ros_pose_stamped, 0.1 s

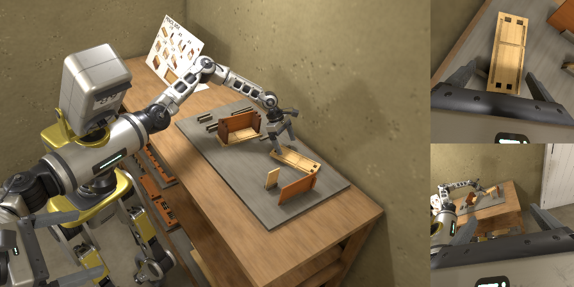R 418 -252 482, 21 90 -37, 96 -27 -11, 110. L 340 673 73, 52 5 -85, 6 -100 -2, 104. Base. Camera 795 -380 1014, -47 59 -65, 76 65 5
right_pose: {position: {x: 0.4179, y: -0.2523, z: 0.4817}, orientation: {x: -0.679, y: -0.475, z: -0.417, w: 0.373}}
right_gripper: {position: 0.1100}
left_pose: {position: {x: 0.3402, y: 0.6728, z: 0.0732}, orientation: {x: -0.962, y: -0.027, z: -0.270, w: 0.019}}
left_gripper: {position: 0.1040}
base: {forward: 0.0000, left: 0.0000, turn_left: 0.000}

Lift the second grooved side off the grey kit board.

right_pose: {position: {x: 0.4180, y: -0.2524, z: 0.4817}, orientation: {x: -0.679, y: -0.475, z: -0.417, w: 0.373}}
left_pose: {position: {x: 0.3409, y: 0.6694, z: 0.0731}, orientation: {x: -0.962, y: -0.031, z: -0.270, w: 0.020}}
